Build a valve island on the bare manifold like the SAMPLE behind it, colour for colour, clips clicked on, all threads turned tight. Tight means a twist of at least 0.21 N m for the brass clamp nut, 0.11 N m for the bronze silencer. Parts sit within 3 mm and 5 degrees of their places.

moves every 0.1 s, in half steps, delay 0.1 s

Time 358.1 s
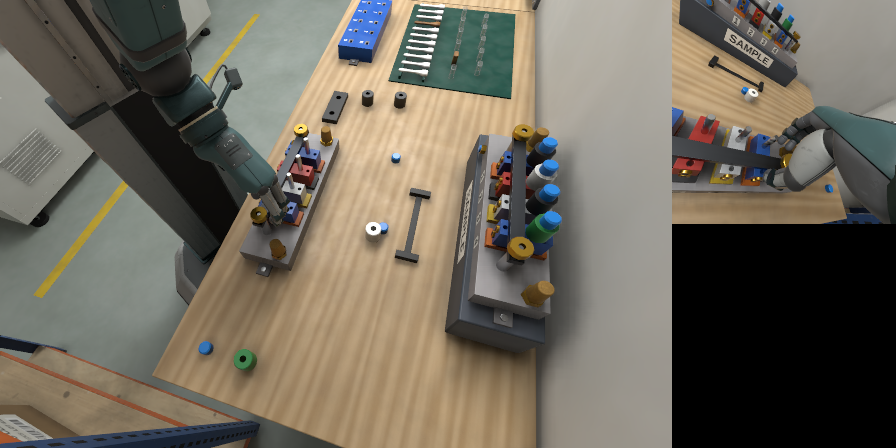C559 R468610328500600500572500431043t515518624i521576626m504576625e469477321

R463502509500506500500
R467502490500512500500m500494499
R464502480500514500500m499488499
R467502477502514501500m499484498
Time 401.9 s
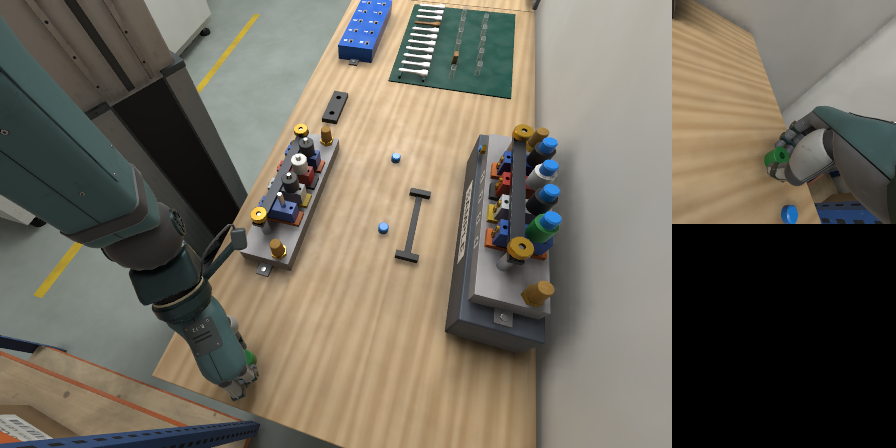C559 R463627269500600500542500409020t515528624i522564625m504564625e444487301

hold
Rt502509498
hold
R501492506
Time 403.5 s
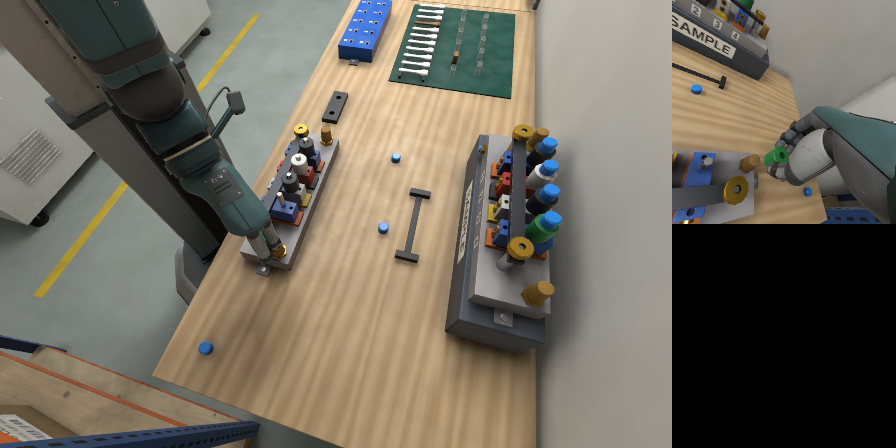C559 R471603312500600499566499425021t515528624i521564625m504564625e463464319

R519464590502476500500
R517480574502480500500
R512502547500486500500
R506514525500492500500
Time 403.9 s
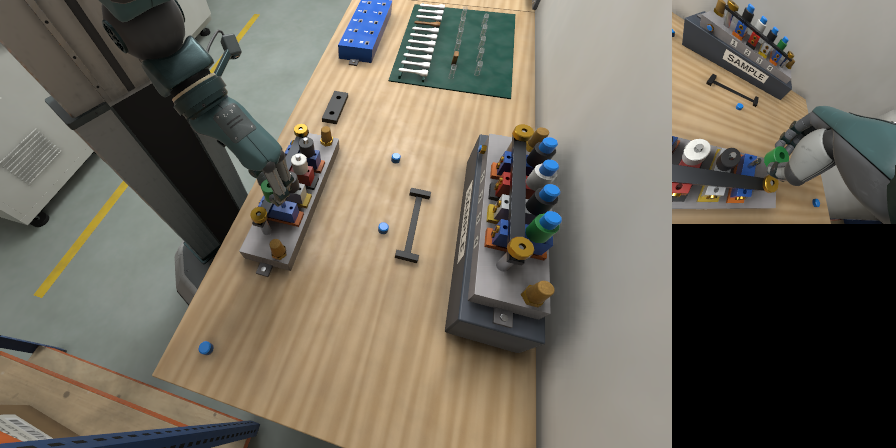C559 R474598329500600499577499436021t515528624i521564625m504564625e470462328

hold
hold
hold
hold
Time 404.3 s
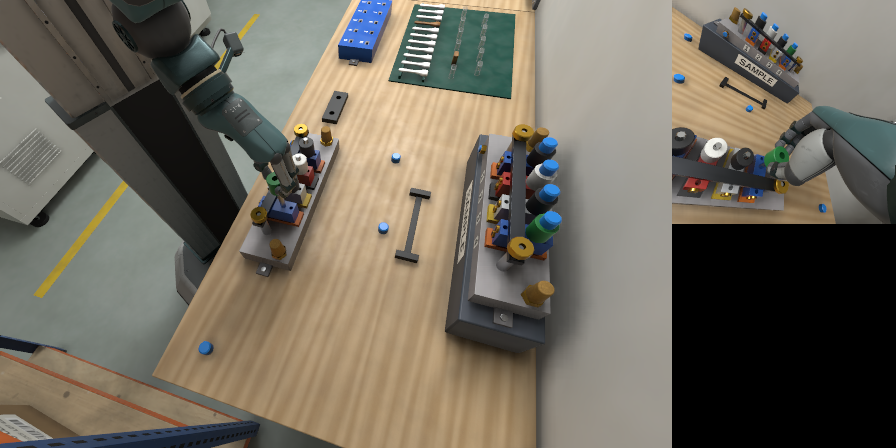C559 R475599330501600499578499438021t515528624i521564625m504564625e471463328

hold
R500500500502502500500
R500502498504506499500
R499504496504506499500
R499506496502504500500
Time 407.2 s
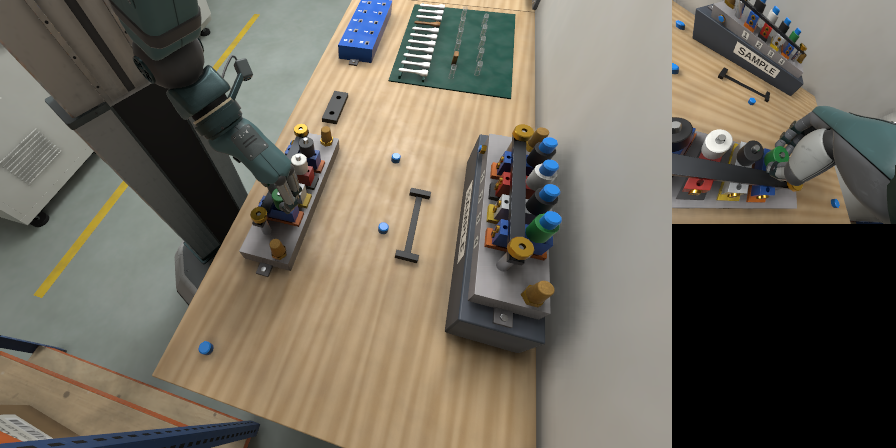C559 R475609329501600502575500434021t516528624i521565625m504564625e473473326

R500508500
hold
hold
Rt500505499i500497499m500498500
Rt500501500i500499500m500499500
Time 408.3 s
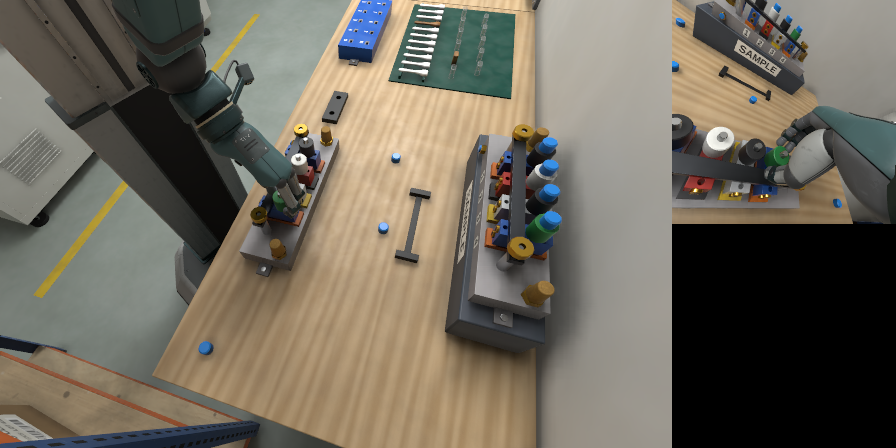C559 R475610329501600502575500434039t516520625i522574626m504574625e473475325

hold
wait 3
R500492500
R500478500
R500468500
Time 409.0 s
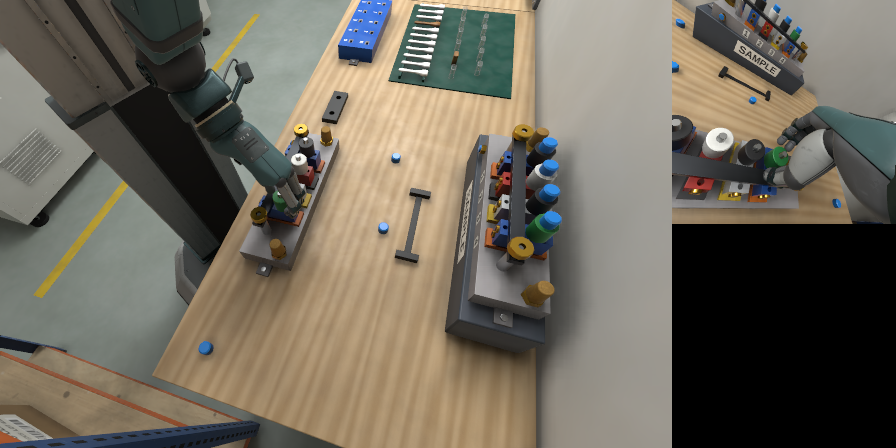C559 R475608329501600502575500434040t516520625i522574626m504574625e473472326

R500466500
R500474500
R500488500
hold
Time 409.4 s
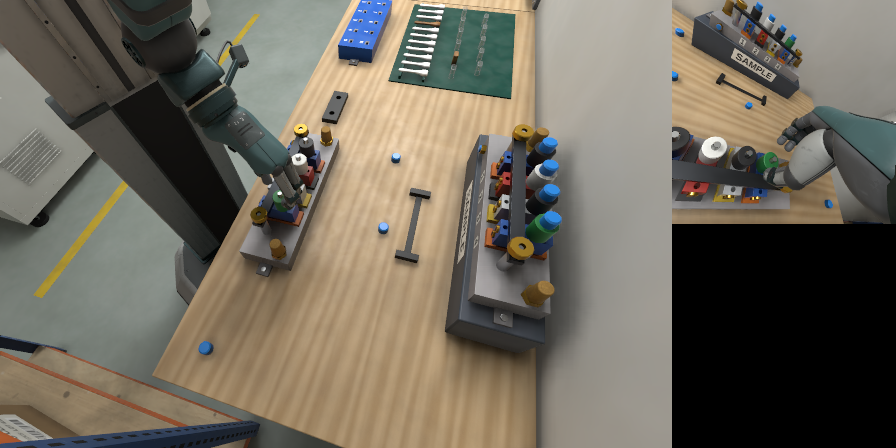C559 R475603329501600501575500434040t516520625i522574626m504574625e472467327

hold
R519494510500494500500t500502500i500499500m500499500
R542488520500486500500t500511498i499494499m500497499
R567484530500478500500t499503500i500496500m500496500
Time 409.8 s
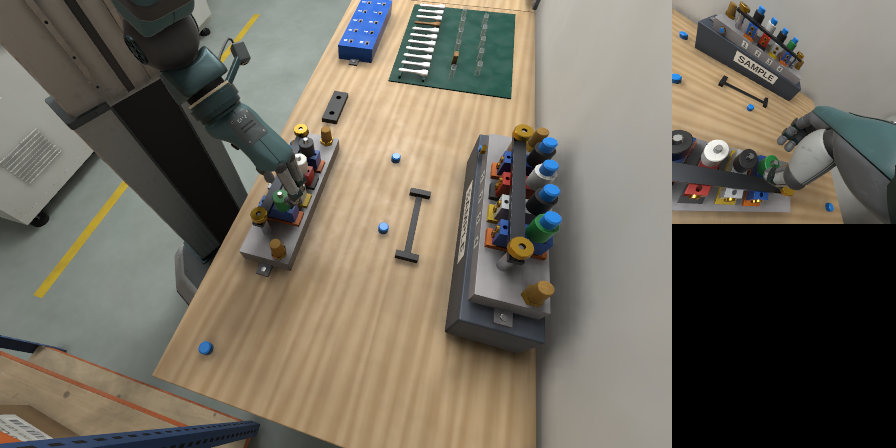C559 R479602331501600502578500438035t516523624i521573625m504573625e474465330

R586484540500474500500t500512497i500492498m500496499
R598484543500472500500t500498500i500501500m500501500
R600488547500472500500t500496501i500502501m500500501
R601490549500474500500i500503501m500500501
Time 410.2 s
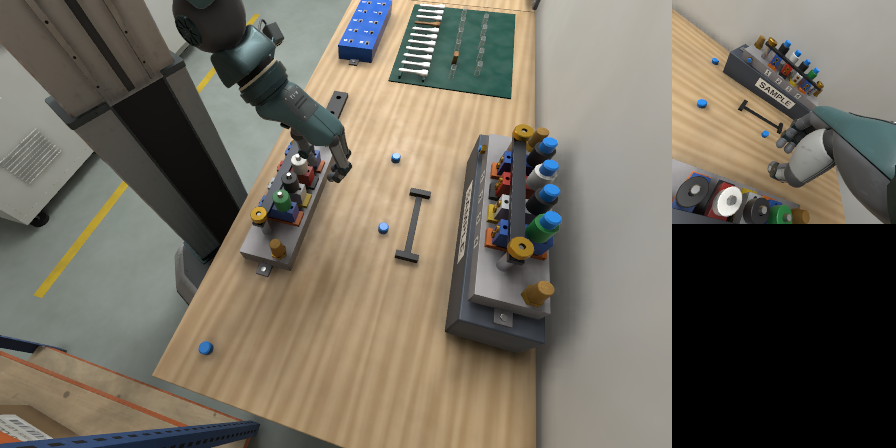C559 R498599339500600501589500454030t515526624i521570625m504571625e479459344

R603488548500476500500t500497501
R603488548500478500500
R601488549500480498500
R601490549500482498500
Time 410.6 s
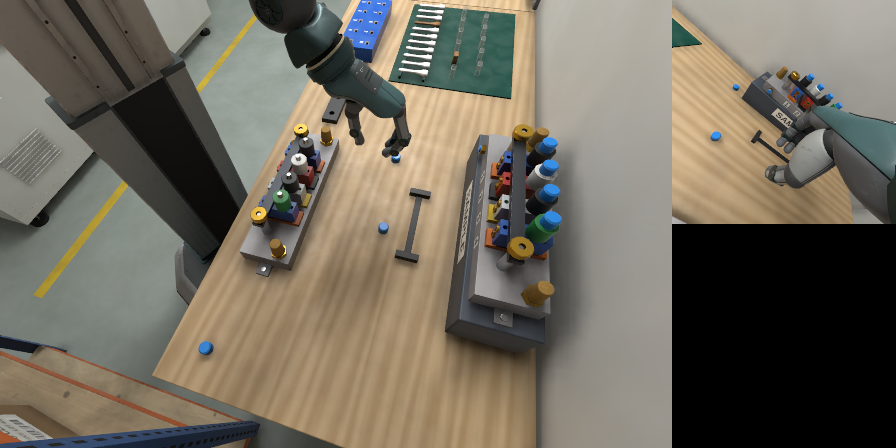C559 R519597349500600501595500470033t515523625i521570625m504571626e483456356

R601490549500482500500
R601490549500484500500
R601488549500484498500
R601490549500486498500
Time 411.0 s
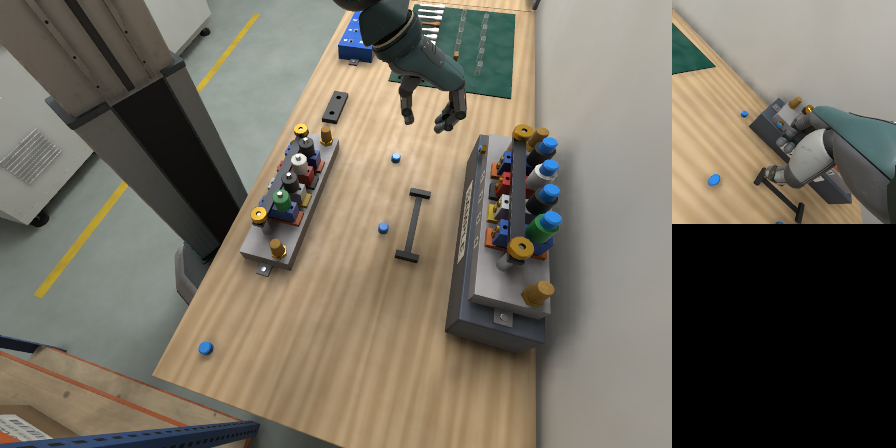C559 R540595359500600501598500481033t515523625i521570625m504571626e486458365

R599498547500486500500
R591524543500488500500
R582552537500490498500
R570574532500492498500
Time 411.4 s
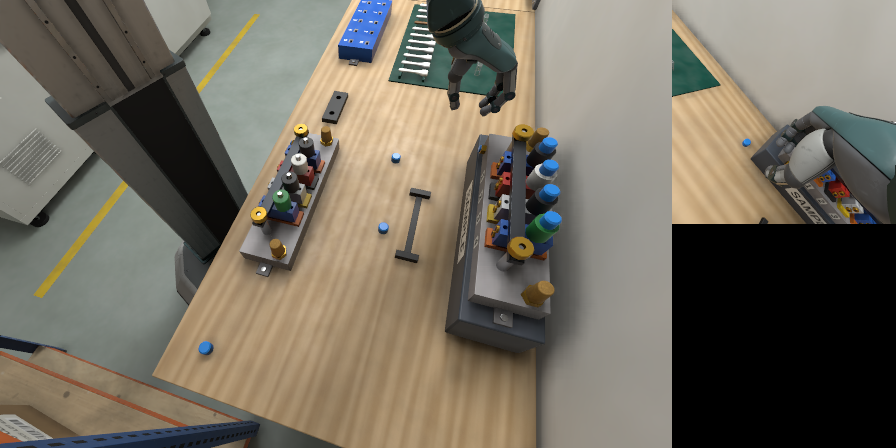C559 R559599368499600500600501490033t515523625i521570625m504571626e490468371

R559586529500494498500
R547592523
R535590516500498498500
R523574511500498498500
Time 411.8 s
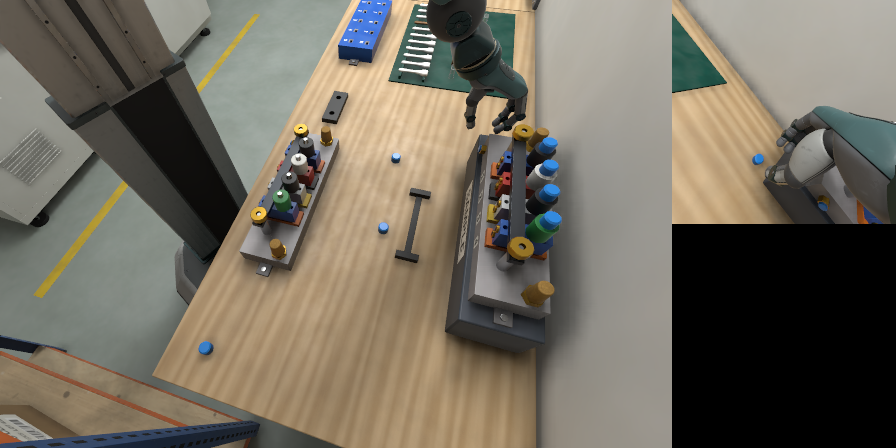C559 R570617372499600500600501494033t515523625i521570625m504571626e494490373

R514554507
R507528502
hold
hold
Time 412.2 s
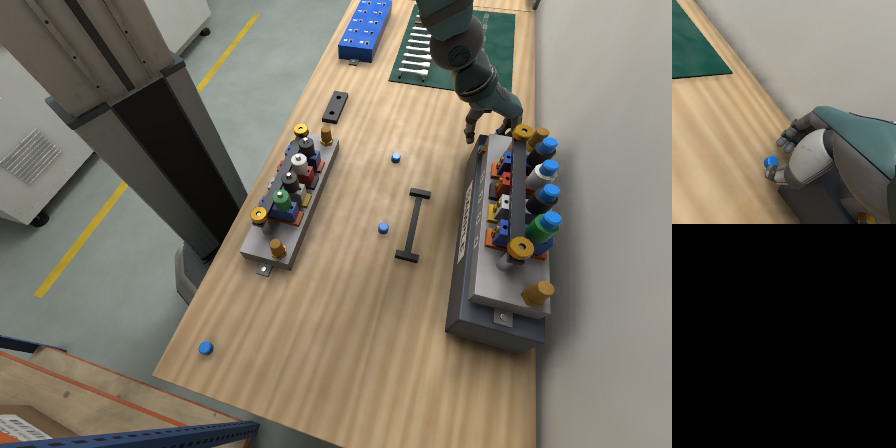C559 R572624373500600500600500494033t515523625i521570625m504571626e494499374

hold
hold
R498510500
R498520499
R500526498
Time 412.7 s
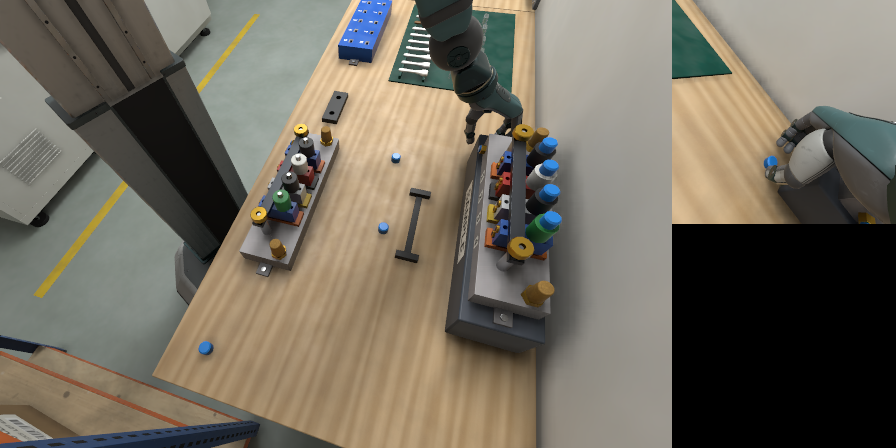C559 R572626373500600500600500494033t515523625i521570625m504571626e494501374

R501522498
R500514500
hold
hold
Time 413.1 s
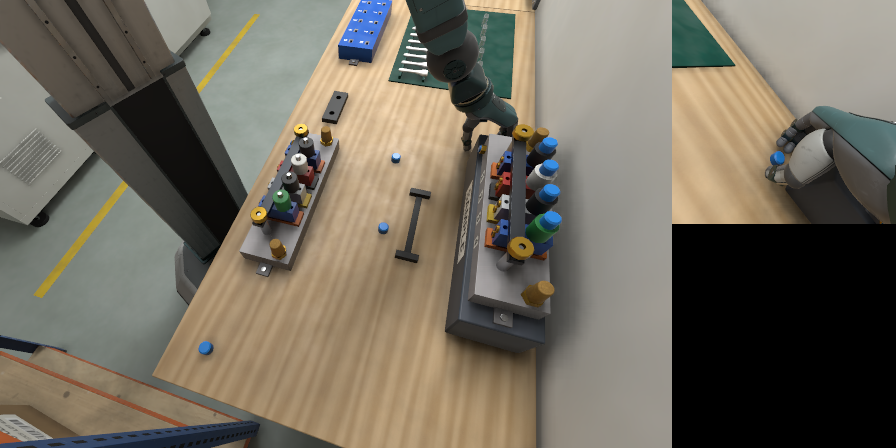C559 R572630373500600500600500494033t515523625i521570625m504571626e493505374

hold
Rt500506500i500495500m500494500
hold
Rt500506500i500495500m500494500
Rt500505500i500495500m500494500
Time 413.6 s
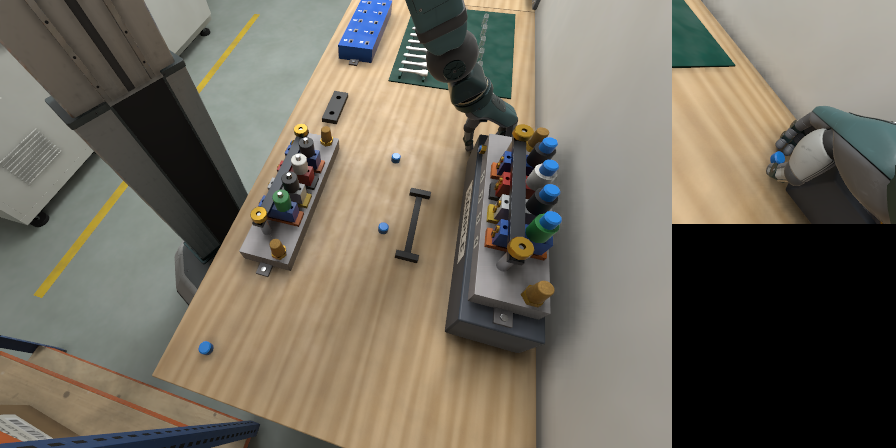C559 R572630373500600500600500494022t515528625i521566625m504565626e493504374

Rt500505500i500495500m500494500
Rt500505500i500495500m500494500
Rt500505500i500495500m500494500
Rt500500499i500494500m500499499
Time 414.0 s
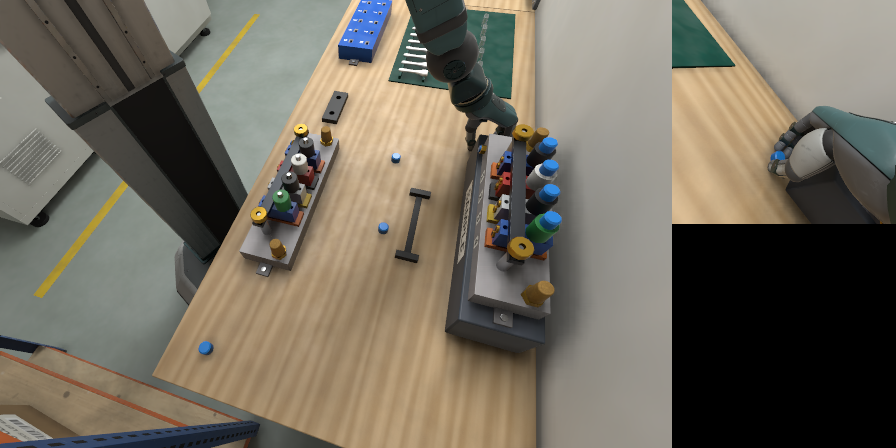C559 R572629373500600500600500494013t515532625i521560626m504559626e493504374

Rt500505498i500498499m500498498
Rt501511497i499496498m500496498
Rt501515496i499495497
Rt501511497
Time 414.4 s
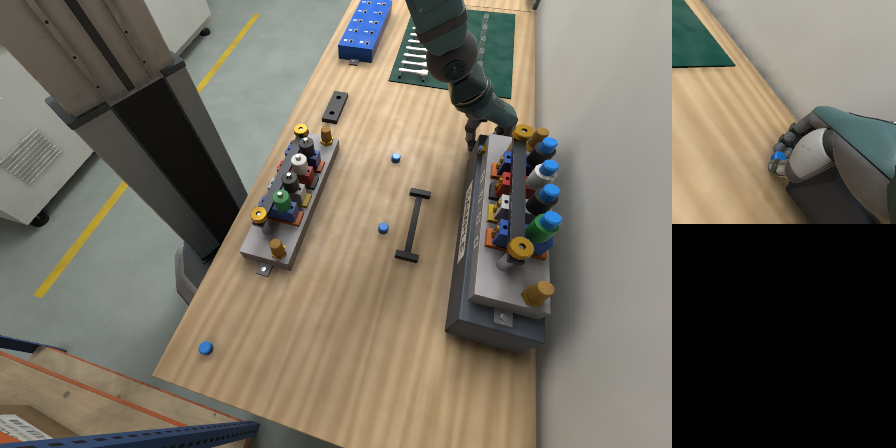C559 R572630373500600500600500494011t516533624i521560625m503559626e493504374

Rt500510497i500494498
Rm501495498
hold
hold
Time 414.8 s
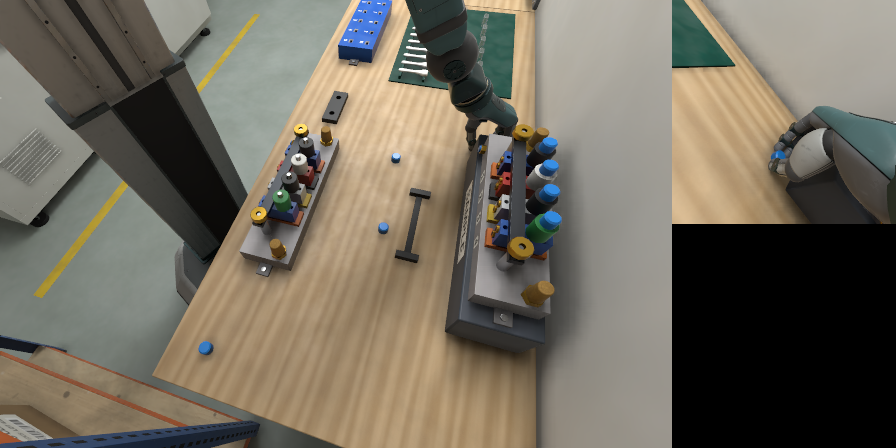C559 R572630373500600500600500494011t516533624i521559625m504559626e493504374

R498480499
R494456500
R485426498
R470410497
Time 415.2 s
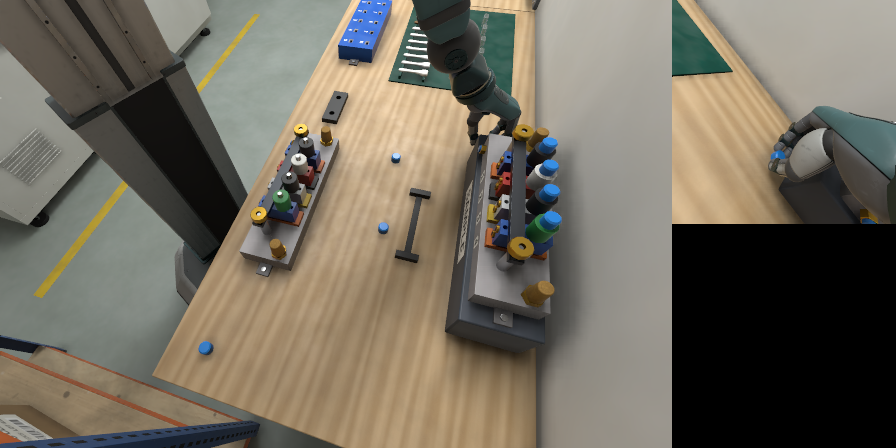C559 R571621373500600500600500494011t516533624i521559625m504559626e494495374

R455406495500502500500
R440416492t500512497i499493498
R418444488500504502500t500513496m500494497
R399472484500504502500t500514496i499492497
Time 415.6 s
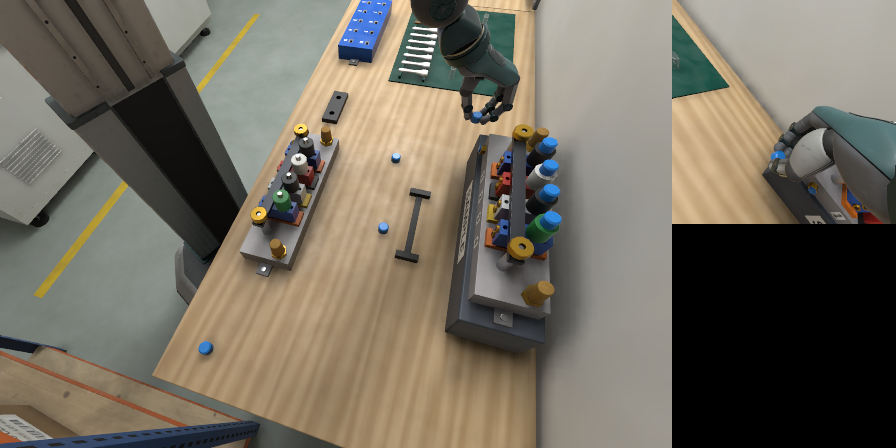C559 R556604371501600500600499492011t515533624i521559625m504559626e492472373

R388488483500506502500
R386492483500506502500
R387492485500506502500
R386492483500506502500
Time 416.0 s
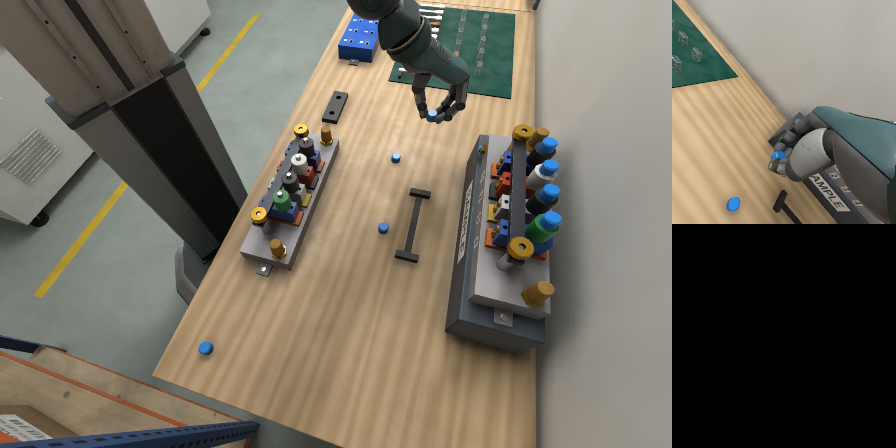C559 R535602368501600500599499489010t515533625i521559625m503558625e489463370

R388490483500506500500
R388492483500508500500
R388492483500508502500
R387492485500510502500
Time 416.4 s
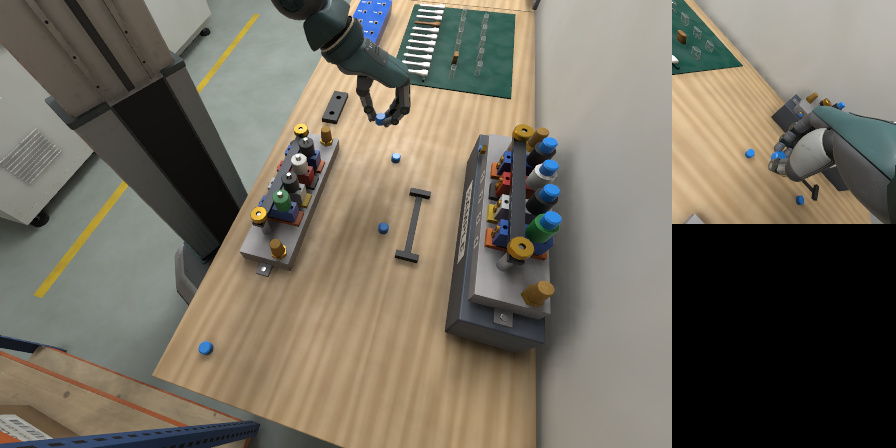C559 R509600365501600500598499482010t515533625i521559625m503558625e487460365

R388490483500510502500
R391492484500512502500
R402496486500512500500
R418502488500510500500
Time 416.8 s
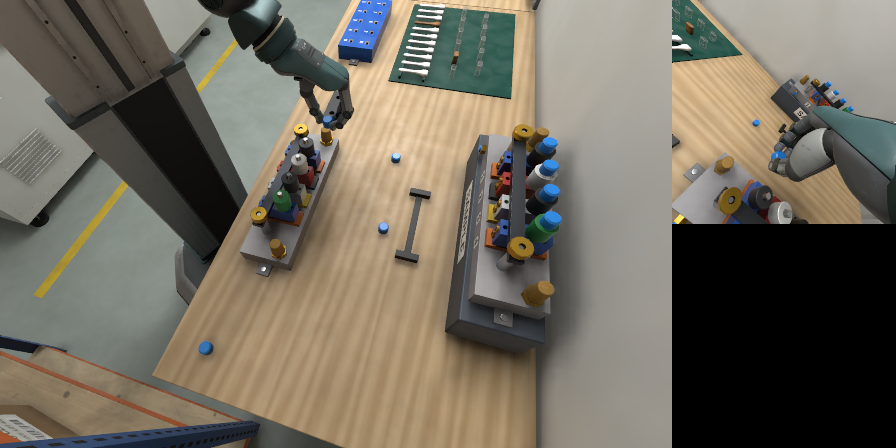C559 R489598362501600500597499475010t515533625i521559625m503558625e486462359

R452514491
R480524495500504502500t500512496i500494498m501495498
R495518497t500510497i500495499m501496499
hold
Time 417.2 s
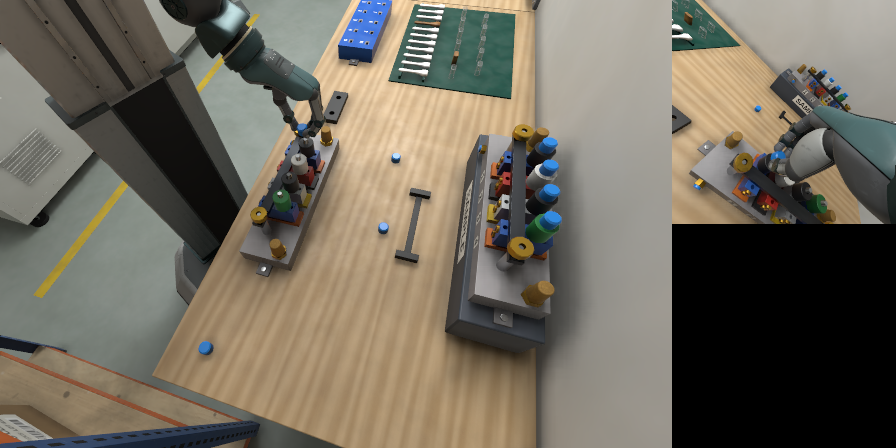C559 R483602361500600500596500471011t515533625i521559625m504559626e487468356

hold
R500500500
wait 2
R500502500498496500500
R500502500494492501500
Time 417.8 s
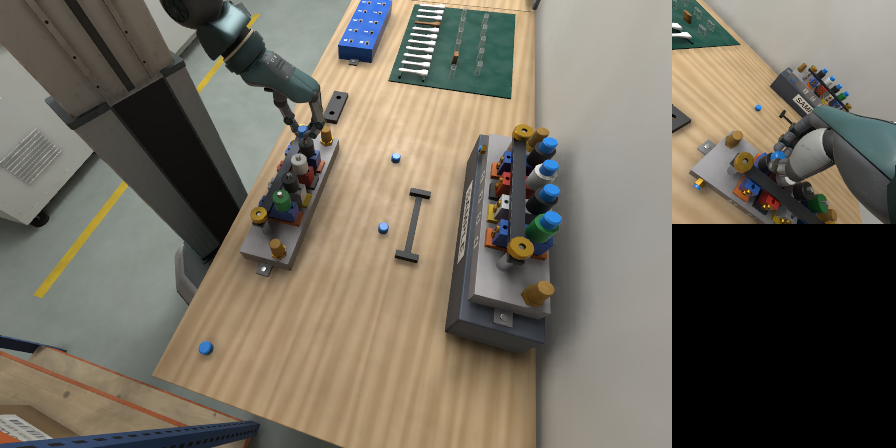C559 R483602361500600500596500472011t515533624i521559626m504559626e487468356

R500502500492488502500
R500502500488484503500
R500502500488482503500
R500502500490486502500
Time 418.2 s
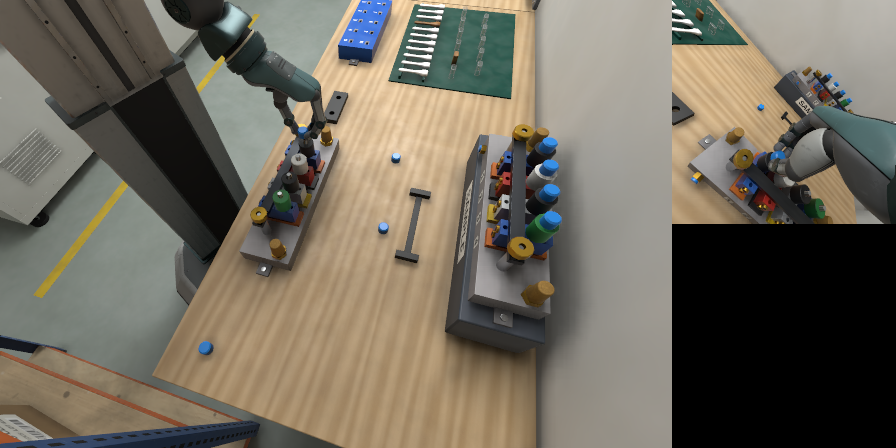C559 R483602361499600493598500481011t515533624i521559626m504559626e488468357

R502504500495492503500
R502504500
R503504497500500500500
R503504497
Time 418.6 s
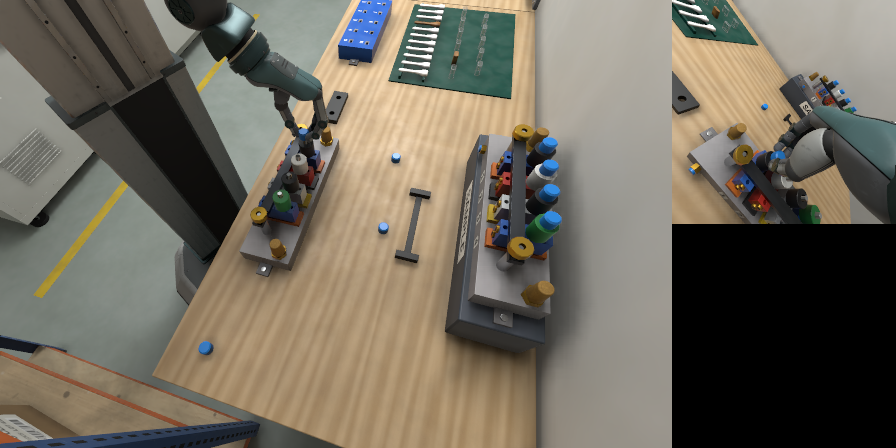C559 R483603360497599490599501487011t515533624i521559626m504559626e488468357

R501504498
R501504498
R501504498
R501502498
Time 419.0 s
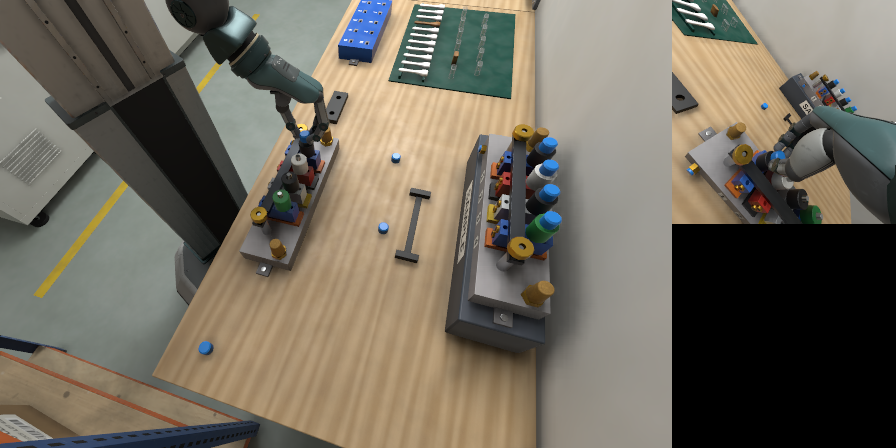C559 R484604360498599490599501486011t515533624i521559626m504559626e488469356

R501502498
R500504500
R499506502
R498508500
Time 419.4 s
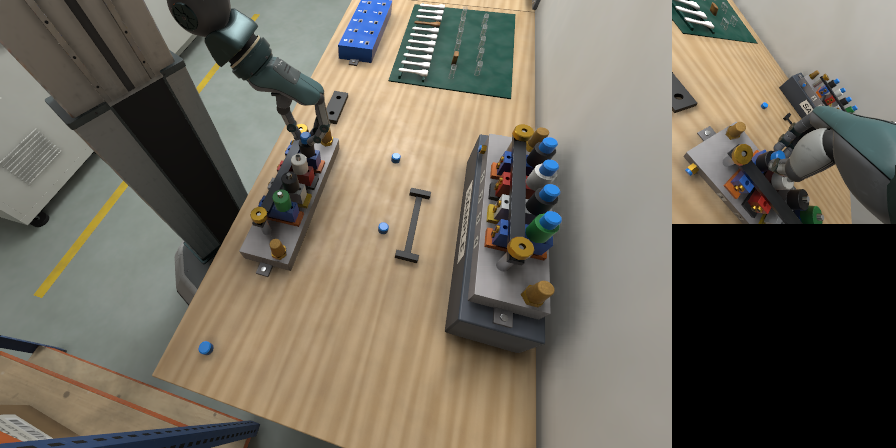C559 R484605360498599490599501486011t515533624i521559626m504559626e488470356

R498506500
hold
Rt501511497i499494498m500494497
Rt501512496i499493497
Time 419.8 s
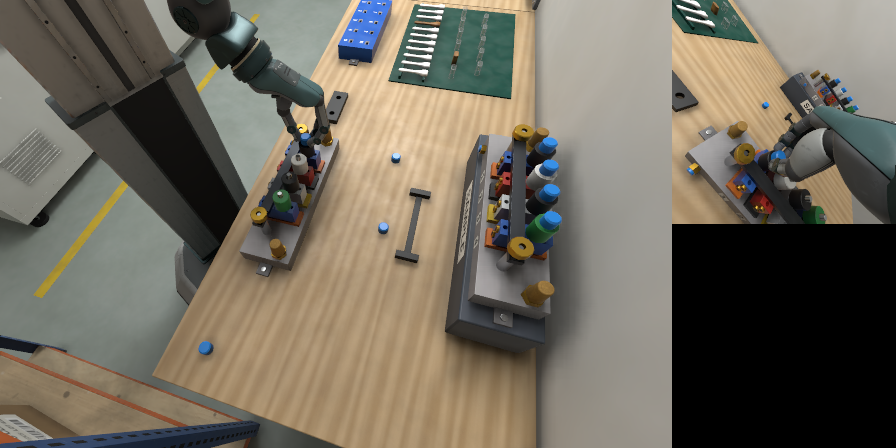C559 R484606360498599490599501486011t515533624i521559626m504559626e488471356

Rt501513496i500492497
hold
Rt500506498i500496499m501497499
Rt500499500i499500500m500500501
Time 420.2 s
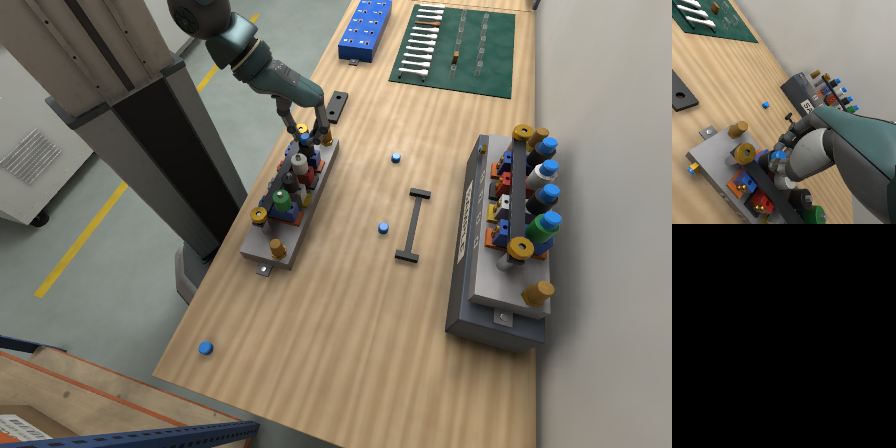C559 R484606360498599490599501486010t515533624i522559625m504559626e489471356

Rt500498500i499503500m500502500
Rt500496500i499505500m500504500
Rt500490500i500511500m500512499
Rt500491500m500512499
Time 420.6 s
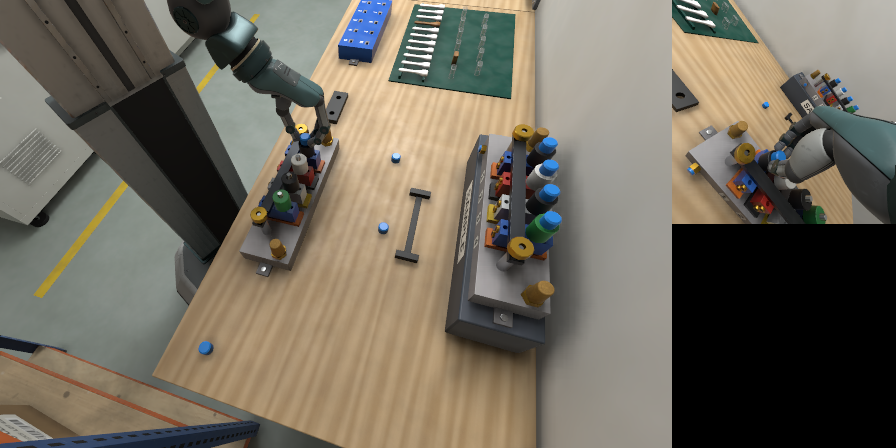C559 R484606360498599490599501486022t515528625i521565625m504564626e489471356

Rt500495500i500506500m500507499
Ri500501500m500501500
hold
hold
hold
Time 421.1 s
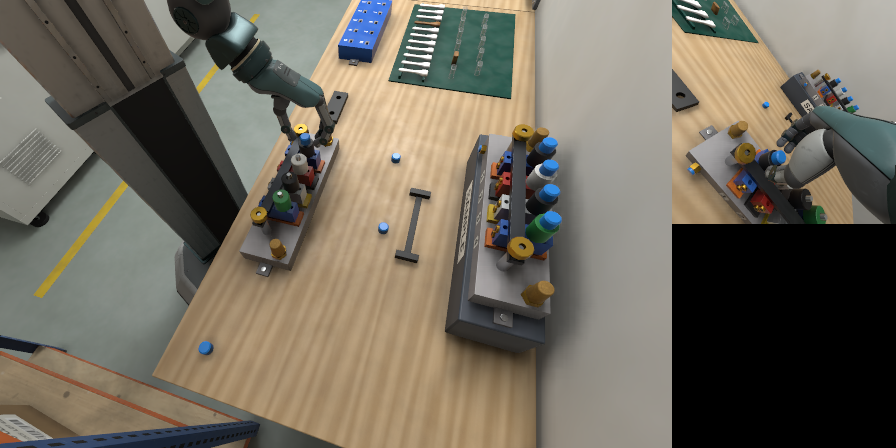C559 R484606360498599490599501486033t515523625i521570625m504571625e489471356

hold
R500490500
R500472500
R517464502m501500500
R548472509504498499500
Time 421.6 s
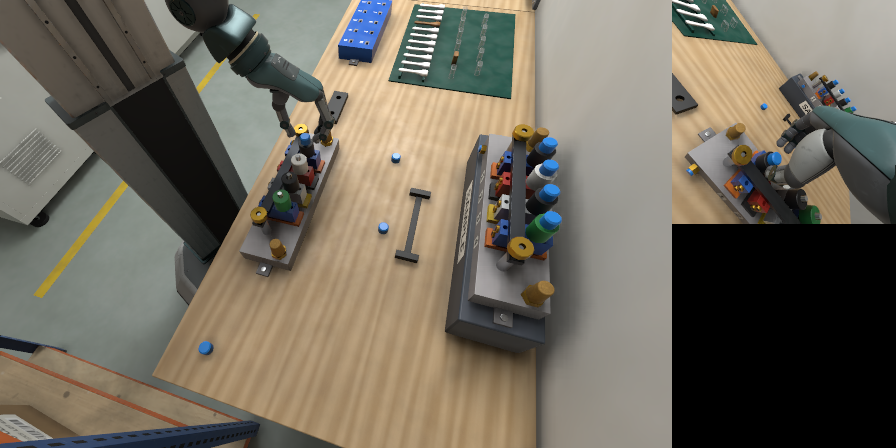C559 R485601360498600490599501486033t515523625i521570625m504571625e487466357

R571496513504496499500
R582526516504496499500
R584546516506498499500
R584554516506498499500
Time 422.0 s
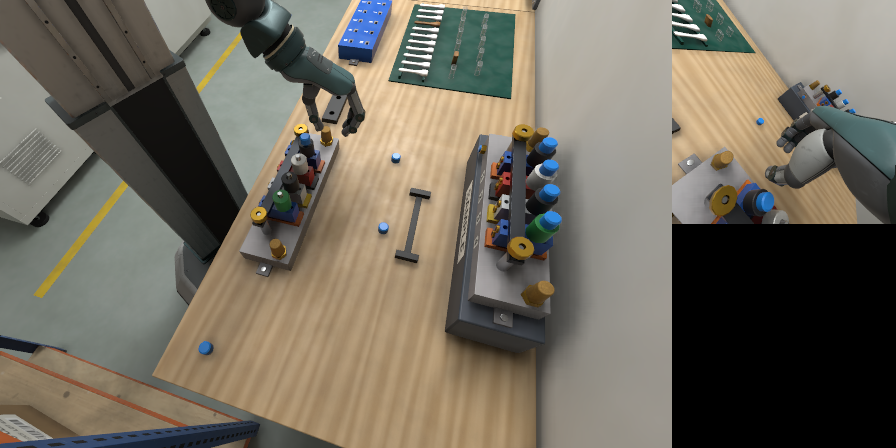C559 R501605363499600494599501489033t515523625i521570625m504571625e488465363

R584554516506500499500
R585554518506500499500
R581552517505500497500
R576550516505500497500
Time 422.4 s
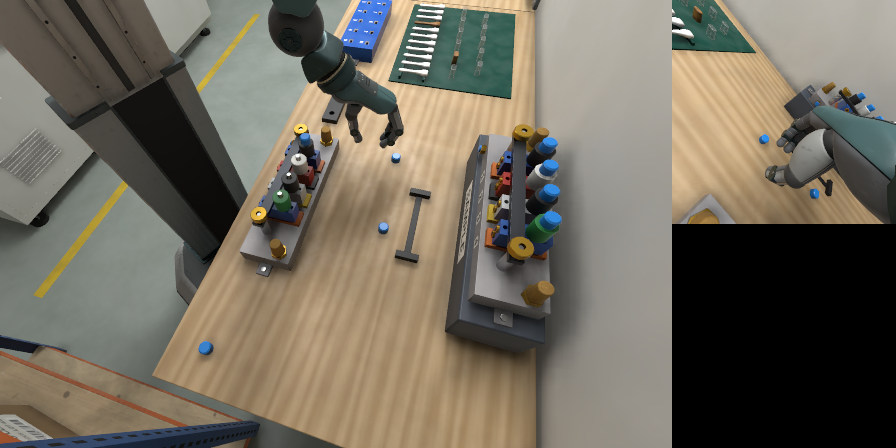C559 R520618367500600498599500489032t515523625i521570625m505571625e492476367

R563544513
R541536508
R522522505502500500500
R507510502
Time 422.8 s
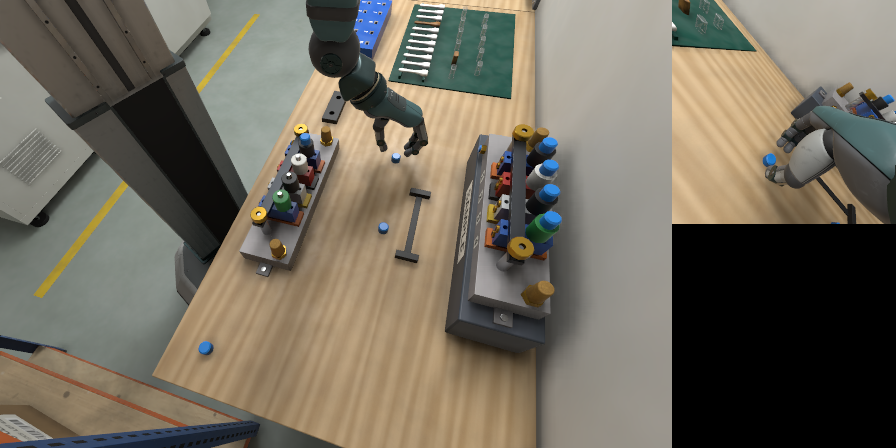C559 R528624369500600500599500489032t515523625i521570625m505571625e493484369

hold
hold
hold
hold
R500510498
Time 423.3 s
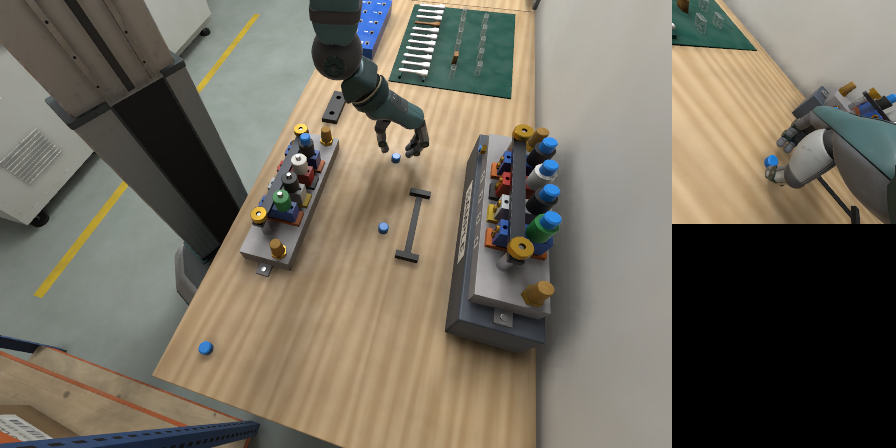C559 R528625369500600500599500489032t515523625i521570625m505571625e493484369

R500520498
R498524499
R498522500
hold
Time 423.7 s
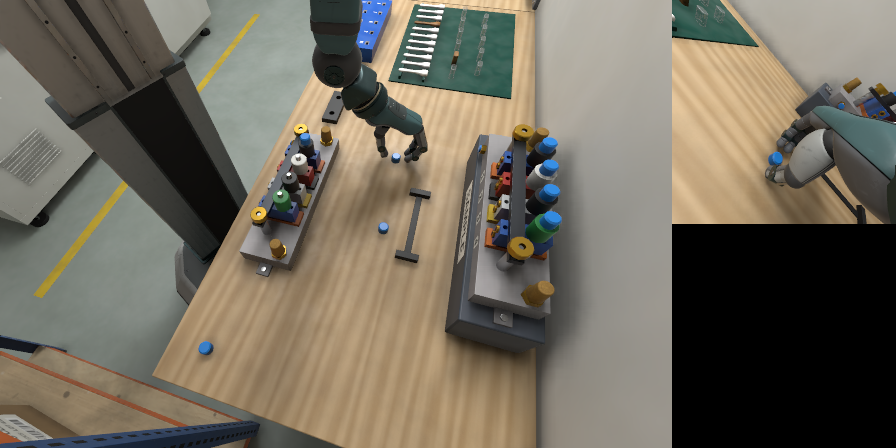C559 R528629369500600500599500489032t515523625i521570625m505571625e494488369

R500504500
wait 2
Rt500506500i500495500m500495500
hold
Ri500495500m500495500
